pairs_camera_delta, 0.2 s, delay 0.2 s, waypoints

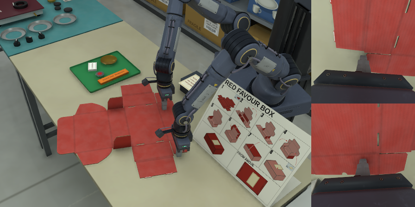R 40 17 1541, 1 81 59, -20 -57 79, 0. L 94 202 1337, -2 75 66, -21 -65 73, 0. Base. Camera 1052, 1 -75 -67

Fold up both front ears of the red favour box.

R: position x=+0 y=+3 z=+3 rotation rx=+0.4 ry=-0.1 rz=+0.0 grip=+1 | L: position x=-2 y=-28 z=-14 rotation rx=+0.1 ry=+0.0 rz=+0.1 grip=+1 | base forward=+0 left=+0 turn_left=+0.0
